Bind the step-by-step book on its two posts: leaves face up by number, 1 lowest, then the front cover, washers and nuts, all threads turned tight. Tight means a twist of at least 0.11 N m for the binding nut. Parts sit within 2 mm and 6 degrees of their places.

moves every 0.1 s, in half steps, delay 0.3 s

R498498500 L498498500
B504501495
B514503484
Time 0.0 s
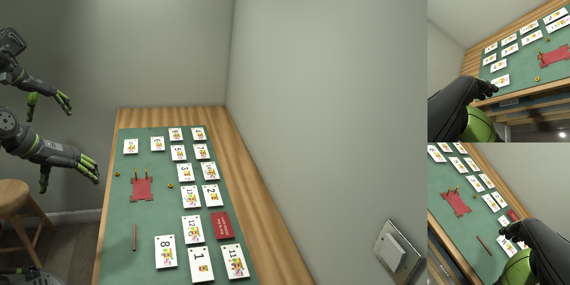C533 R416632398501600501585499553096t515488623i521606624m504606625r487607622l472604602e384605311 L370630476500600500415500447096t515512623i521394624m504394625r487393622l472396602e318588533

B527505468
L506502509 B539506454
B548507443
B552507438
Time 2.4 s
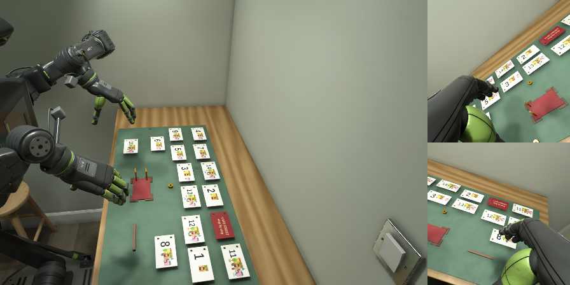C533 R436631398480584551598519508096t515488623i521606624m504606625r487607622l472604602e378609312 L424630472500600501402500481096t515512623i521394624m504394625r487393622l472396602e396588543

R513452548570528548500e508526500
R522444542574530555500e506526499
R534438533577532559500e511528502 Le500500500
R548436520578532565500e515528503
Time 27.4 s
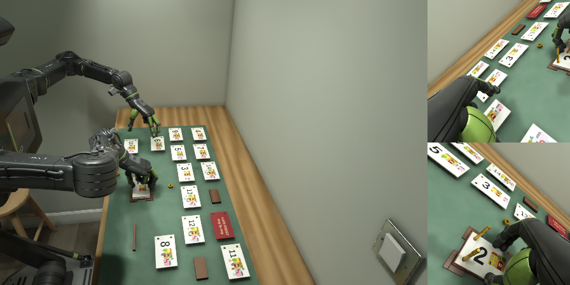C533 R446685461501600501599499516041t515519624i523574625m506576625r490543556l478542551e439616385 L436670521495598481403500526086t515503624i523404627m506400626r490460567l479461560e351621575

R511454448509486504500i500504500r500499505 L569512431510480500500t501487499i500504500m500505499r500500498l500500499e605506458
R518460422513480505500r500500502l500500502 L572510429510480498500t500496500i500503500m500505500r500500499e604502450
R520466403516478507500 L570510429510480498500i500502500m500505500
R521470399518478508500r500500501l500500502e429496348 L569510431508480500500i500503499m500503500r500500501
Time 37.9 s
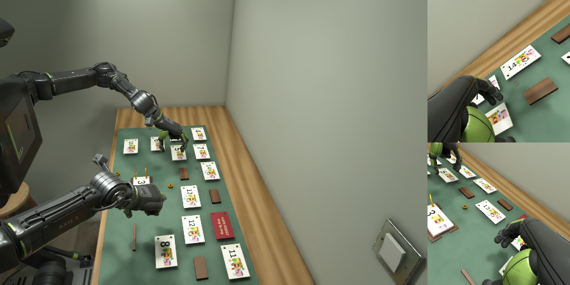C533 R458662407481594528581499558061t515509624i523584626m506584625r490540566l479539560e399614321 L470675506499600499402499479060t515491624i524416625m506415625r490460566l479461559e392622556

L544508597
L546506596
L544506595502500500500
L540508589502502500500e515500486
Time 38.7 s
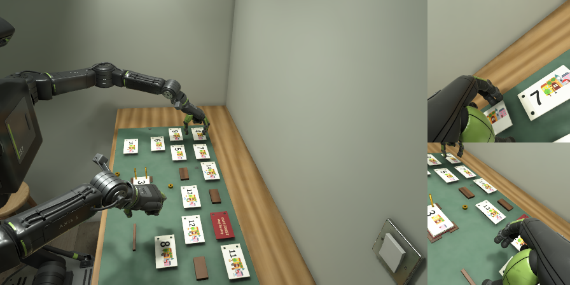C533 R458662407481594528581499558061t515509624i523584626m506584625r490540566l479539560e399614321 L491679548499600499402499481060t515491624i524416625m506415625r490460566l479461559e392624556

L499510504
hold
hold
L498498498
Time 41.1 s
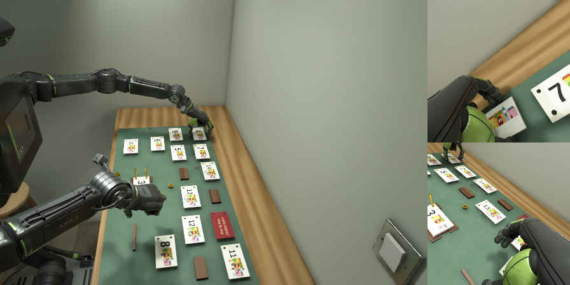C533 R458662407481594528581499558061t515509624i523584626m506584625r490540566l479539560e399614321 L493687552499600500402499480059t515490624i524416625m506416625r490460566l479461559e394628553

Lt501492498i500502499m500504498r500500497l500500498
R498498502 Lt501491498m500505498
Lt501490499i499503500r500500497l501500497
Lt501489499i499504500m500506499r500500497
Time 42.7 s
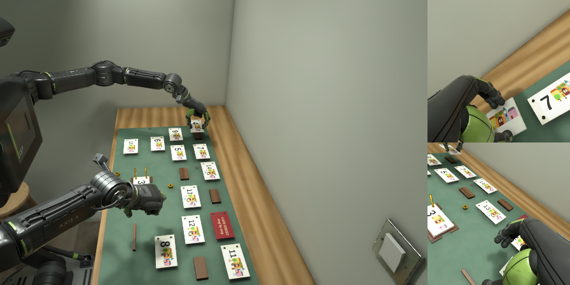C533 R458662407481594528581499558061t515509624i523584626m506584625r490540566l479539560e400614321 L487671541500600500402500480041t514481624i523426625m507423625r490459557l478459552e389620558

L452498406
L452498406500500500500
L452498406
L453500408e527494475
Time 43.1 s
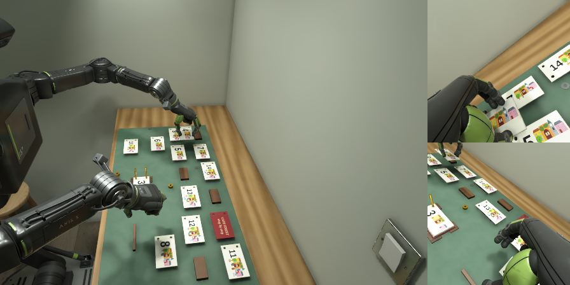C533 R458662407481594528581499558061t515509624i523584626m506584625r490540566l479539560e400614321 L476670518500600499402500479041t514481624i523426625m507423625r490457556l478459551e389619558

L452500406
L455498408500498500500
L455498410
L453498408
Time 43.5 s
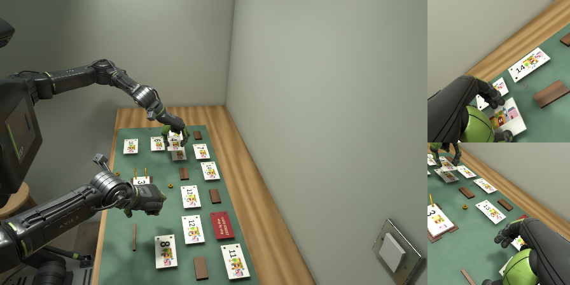C533 R458662407481594528581499558061t515509624i523584626m506584625r490540566l479539560e400614321 L467670500500600500402500479041t514481624i523426625m507423625r490457556l478459551e394619554

L453498408
L452498406e544494439
Re500494500 L453498410
L457498415
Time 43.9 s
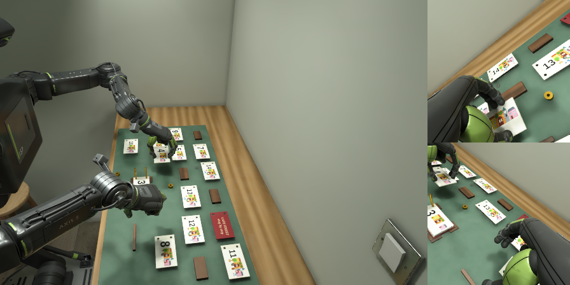C533 R458662407481594528581499558061t515509624i523584626m506584625r490540566l479539560e400614321 L456670477501600500402501478041t514481624i523426625m507423625r490457556l478459551e403620543

L465502434500498500500
L474508457
L485508479
L494504493
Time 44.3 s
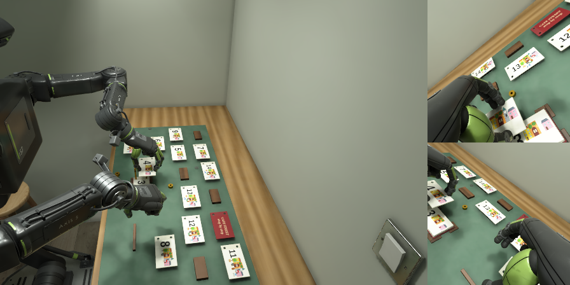C533 R458662407481594528581499558061t515509624i523584626m506584625r490540566l479539560e400613321 L448670460501600500402501478041t514481624i523426625m507423625r490457556l478459551e411619529

hold
hold
hold
L496498501
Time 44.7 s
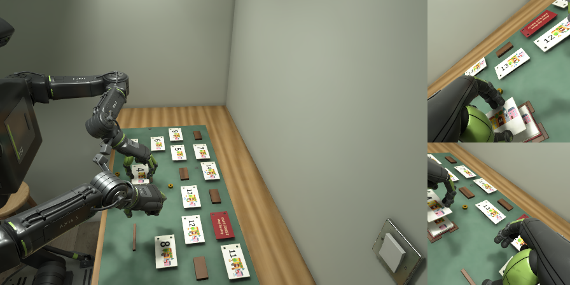C533 R458662407481594528581499558061t515509624i523584626m506584625r490540566l479539560e400613321 L446672456501600500403501477041t514481624i523426625m507423625r490457556l478459551e412621526

L496500501
hold
L498502500
L498504500
L498504500
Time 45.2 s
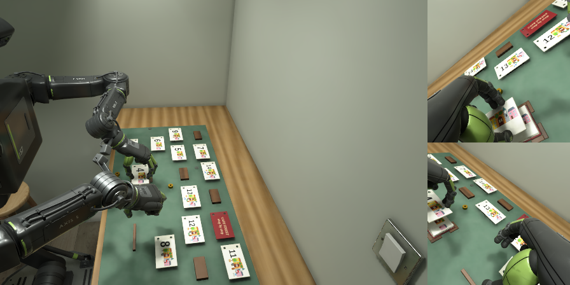C533 R458662407481594528581499558061t515509624i523584626m506584625r490540566l479539560e400613321 L446672455501600500403501477041t514481624i523426625m507423625r490457556l478459551e412621526

L498502502
hold
hold
hold
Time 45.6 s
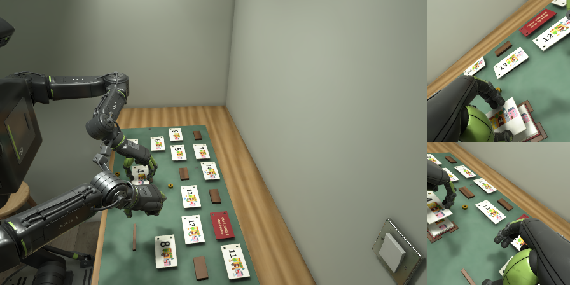C533 R458662407481594528581499558061t515509624i523584626m506584625r490540566l479539560e400613321 L446673455500600500403501477041t514481624i523426625m507423625r490457556l478459551e412621526

L498512500
L498526500
L496532501
L497532503
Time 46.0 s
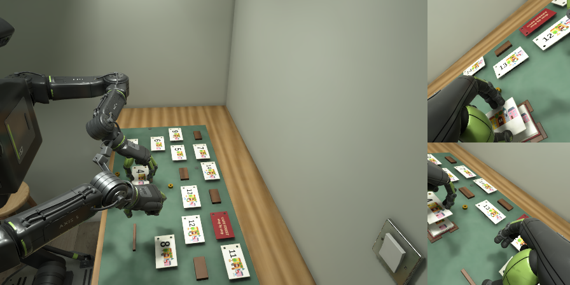C533 R458662407481594528581499558061t515509624i523584626m506584625r490540566l479539560e400613321 L446675455501600500403501477041t514481624i523426625m507423625r490457556l478459551e412622526

L498532502
L498530500
L498516500
hold
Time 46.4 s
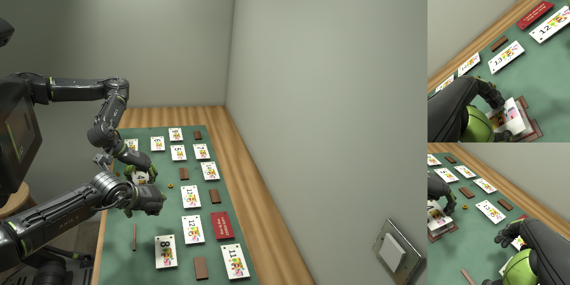C533 R458662407481594528581499558061t515509624i523584626m506584625r490540566l479539560e400613321 L446682455500600500403501477041t514481624i523426625m507423625r490457556l478459551e412627526

L497498503
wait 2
Lt502491499i500502500m499505499r500501502l500500501
Lt501502500i500495500m499498499r500502506l501501503
Lt501509500i500490500m500493500r500501506l501502507
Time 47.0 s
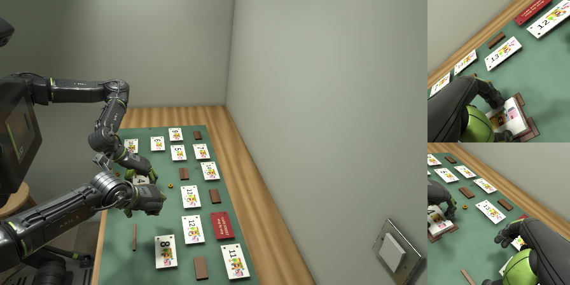C533 R458662407481594528581499558061t515509624i523584626m506584625r490540566l479539560e400613321 L445685455501600500403501477041t514481624i523426625m507423625r490457556l478459551e412628526

Lt501511500i500490500m500492500r500501508l500501505
Lm500494500r500501505
Lt500503500m500498500l500500502
hold
L498494500r500500501
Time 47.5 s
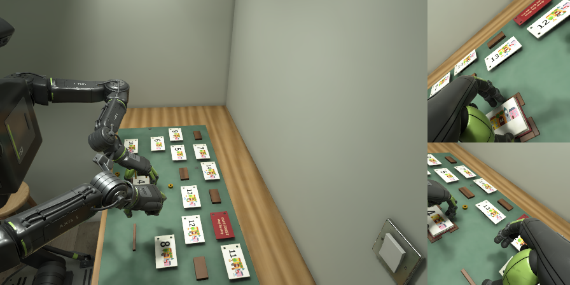C533 R458662407481594528581499558061t515509624i523584626m506584625r490540566l479539560e400613321 L445685455501600500403501477058t515489624i523417625m506416625r490459564l478460557e412628526

L498476500l501500501
L498456502e502474502
L505438513e499462513
L511432530e492456528
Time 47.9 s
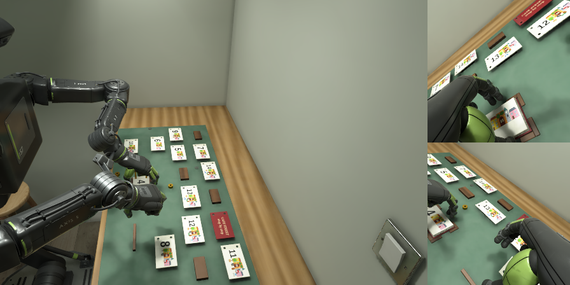C533 R458662407481594528581499558061t515509624i523584626m506584625r490540566l479539560e400613321 L445683455501600500403501477060t515491624i523416625m506415625r490460566l479461559e412627526

L525452558
L538478586500502500500
L544492599
L545498601498502500500
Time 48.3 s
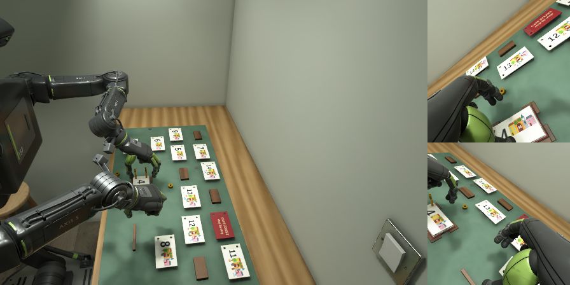C533 R458663407481594528581499558061t515509624i523584626m506584625r490540566l479539560e400614321 L449671462501600500403501477060t515491624i523416625m506415625r490460566l479461559e410620532

L544498599e456494559
L544498597500502500500
L546498598
L544502599500502500500
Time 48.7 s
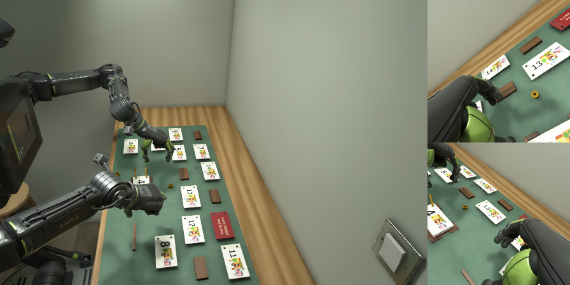C533 R458662407481594528581499558061t515509624i523584626m506584625r490540566l479539560e400613321 L459670484500600499402500479060t515491624i523416625m506415625r490460566l479461559e400619548

L540512587
L533524573
L521536551e490512508
L511542530
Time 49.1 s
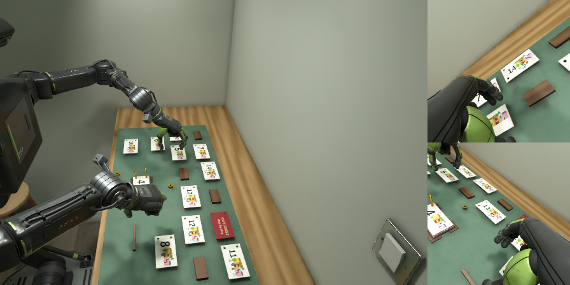C533 R458662407481594528581499558061t515509624i523584626m506584625r490540566l479539560e400613321 L469671504499600499402499480060t515491624i523416625m506415625r490460566l479461559e392620556

L503542514
L499538506
L498520502
L498504500
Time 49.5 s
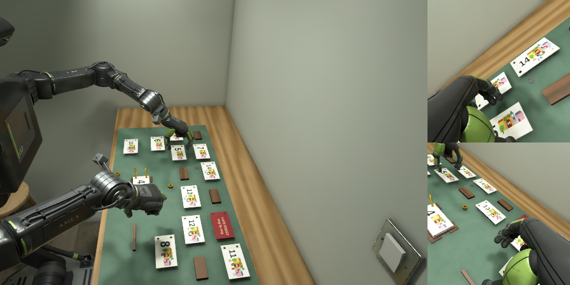C533 R458662407481594528581499558061t515509624i523584626m506584625r490540566l479539560e400613321 L473680512499600499402499480060t515491624i523416625m506415625r490460566l479461559e390623557

hold
hold
L498504498
L498512498
L498516500
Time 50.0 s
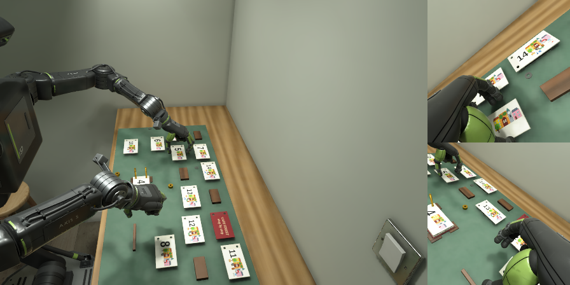C533 R458662407481594528581499558061t515509624i523584626m506584625r490540566l479539560e400613321 L473683512499600499402499480060t515491624i523416625m506415625r490460566l479461559e390625557

L500512500
L498506500
L498500500
hold
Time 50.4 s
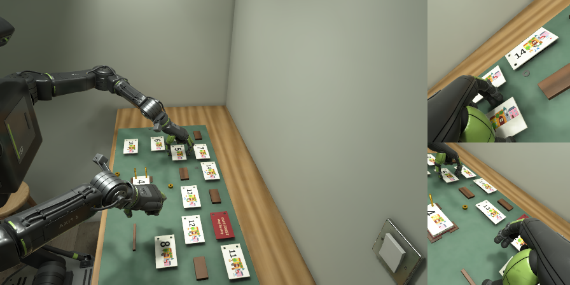C533 R458662407481594528581499558061t515509624i523584626m506584625r490540566l479539560e400613321 L473686512499600499402499480060t515491624i523416625m506415625r490460566l479461559e390627556

hold
Lt500494500i500506500m500506500
Lt500488500i500512500m500512500
Lt500488500i500512500m500512500
Lt500497500i500500499m500500499r500500499
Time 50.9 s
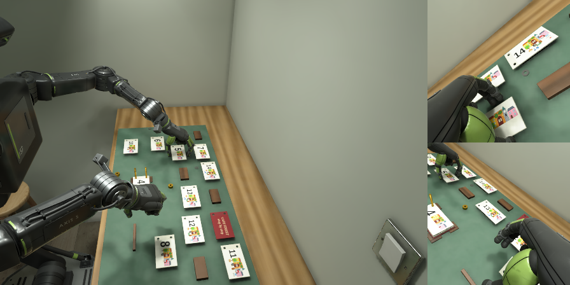C533 R458662407481594528581499558061t515509624i523584626m506584625r490540566l479539560e400613321 L473687512499600499402499480054t515488624i523419625m506419625r490460566l479461559e390627556

Lt501492499i500502500m500503499r500500497l500500499
Lt501491499i500502500m500504499l500500497
Lt501490498i500505500m500506499r500500497
Lt501489498r500500497l500500498
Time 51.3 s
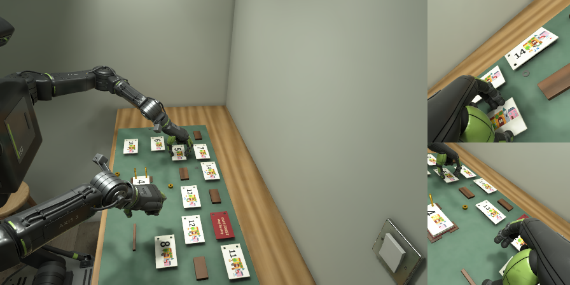C533 R458662407481594528581499558061t515509624i523584626m506584625r490540566l479539560e400613321 L473686512500600499402499480042t515481624i523424625m506423625r490460565l479461559e390627556

L498498500t501488498i500505499m500507498r500500497l500500498
L496482501t501487497m499508498r500500497l501499498
L496460499t501486497i499506499r500500497l501499498
L493438487e502468502
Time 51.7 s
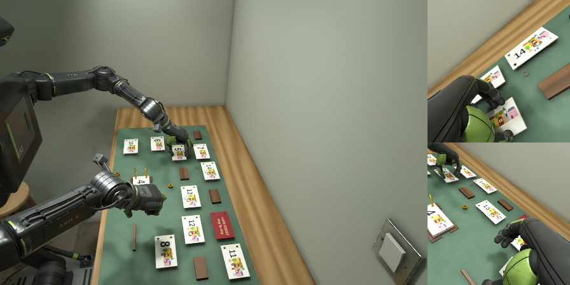C533 R458662407481594528581499558061t515509624i523584626m506584625r490540566l479539560e400613321 L473686512500600499402499480041t515481624i524426625m507423625r490460561l479460556e390627556

L483430471t502485497m500509498r500499498l500500498
L471442445
L460462423
L456482411r499499498l500499499
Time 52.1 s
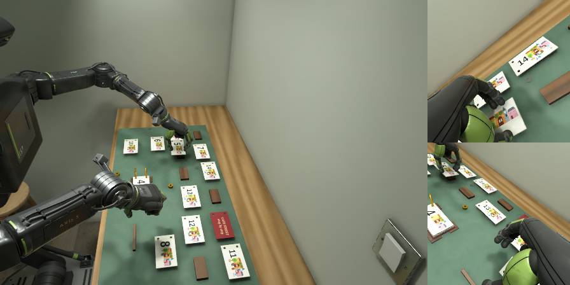C533 R458662407481594528581499558061t515509624i523584626m506584625r490540566l479539560e400613321 L471675509500600499402500480041t514481624i523426625m506423625r490460559l479459553e391621557

L455494408502498500500e538496461
L452500406e543492454
L452498404500498500500r500499499l500499499
L453498408
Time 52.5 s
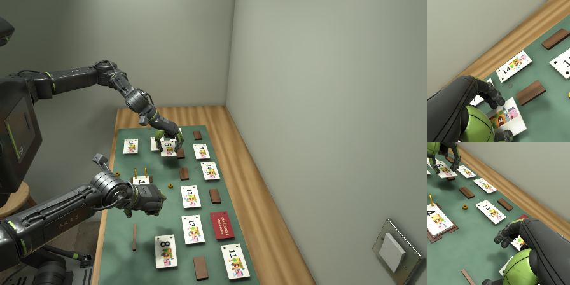C533 R458662407481594528581499558061t515509624i523584626m506584625r490540566l479539560e400613321 L462670490500600500402500479041t514481624i523426625m506423626r490458557l478459552e397619551

L453496410
L454500414
L460500421500498500500
L471504441
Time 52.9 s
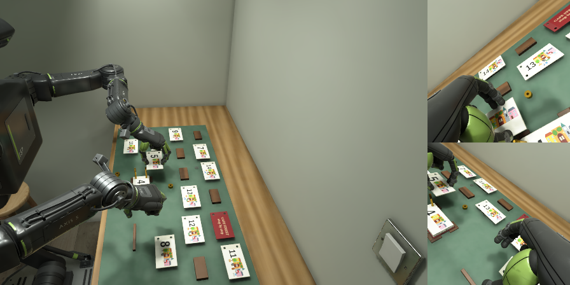C533 R458662407481594528581499558061t515509624i523584626m506584625r490540566l479539560e400613321 L452670469500600500402500479041t514481624i523426625m506423626r490458556l478458551e406619538

L482508467
L489508488
hold
L496498501
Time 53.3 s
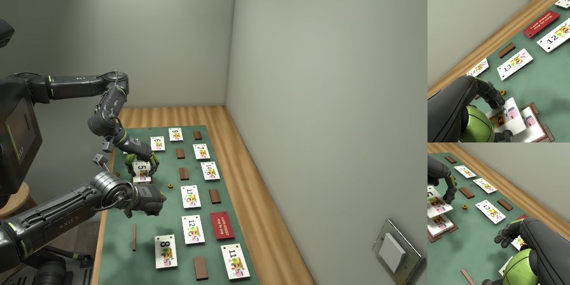C533 R458662407481594528581499558061t515509624i523584626m506584625r490540566l479539560e400613321 L446671456501600501403501478041t514481624i523426625m506423626r490458556l478458551e412621527

hold
hold
L498498500
L498500500
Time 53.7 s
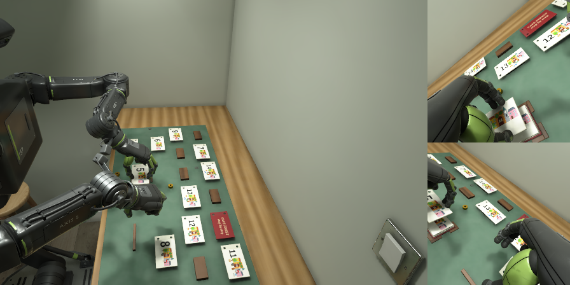C533 R458662407481594528581499558061t515509624i523584626m506584625r490540566l479539560e400613321 L446672455500600500403500478041t514481624i523426625m506423626r490458556l478458551e412622526

L498502500e501496496
L498502500e501496496
L498504502
L497506503
hold
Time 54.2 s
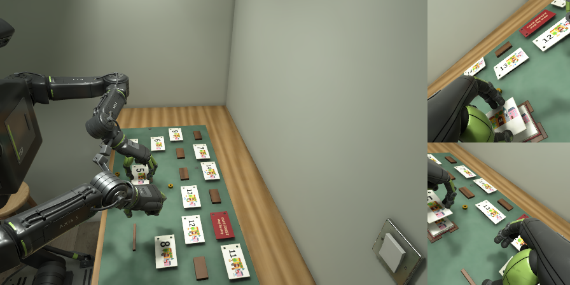C533 R458662407481594528581499558061t515509624i523584626m506584625r490540566l479539560e400612321 L446672455500600501403500478041t514481624i523426625m506423626r490458556l478458551e412621526

hold
hold
L498512500
L498526500
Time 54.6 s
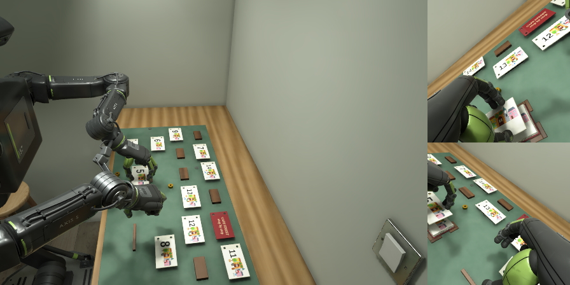C533 R458662407481594528581499558061t515509624i523584626m506584625r490540566l479539560e400613321 L445673455500600500403500478041t514481624i523426625m506423626r490458556l478458551e412622526

L498532502
L498530502
L496530501
L496526501
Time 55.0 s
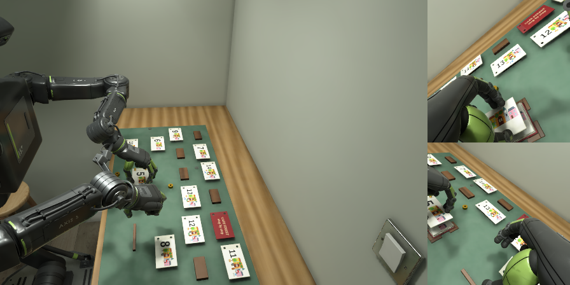C533 R458662407481594528581499558061t515509624i523584626m506584625r490540566l479539560e400613321 L446679455500600500403500478038t515479624i523431624m506422626r490458556l478458551e412625526

L498516502
L498504502
hold
hold
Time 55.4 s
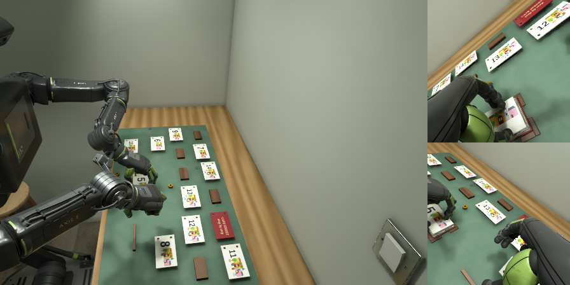C533 R458662407481594528581499558061t515509624i523584626m506584625r490540566l479539560e400613321 L445684455500600500403500478037t515479624i523432624m506422626r490458556l478458551e412628526

Lr500499500
Lt500493499i500496500m500507498r500500502l500501501
Lt500503500i501489501m500500499r500502506l501502505
Lt500511500i501485501m500495499r500502505l501503506
Lt500512500m500493499r500502507l501502506
Lm500494500l500501504
